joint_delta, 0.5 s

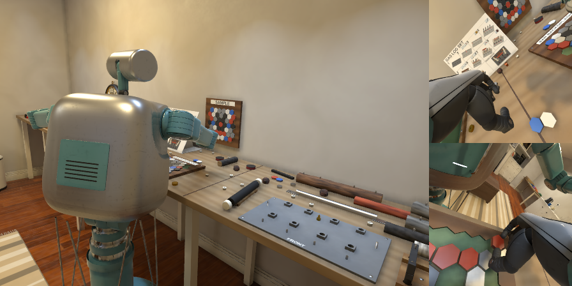R joints 83 12 -77 94 97 -71 -47, 403 77 34, -2 3 -100, -53 84 4, 16, tips 17 25 107, 17 67 108, 6 45 62. L joints 77 69 -56 116 75 -64 16, 543 281 115, 4 -2 -100, -88 48 -4, 23, tips 16 -20 106, 16 -73 107, 7 -43 74. Torso joints 179. Base. Camera -766 -557 446, 95 20 -22, 22 -98 5

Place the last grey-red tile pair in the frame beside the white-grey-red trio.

R493498497493498501487485t501511496i502489495m500500500 L500500500500500500500501t500500500i500500501m500499500 B500500500
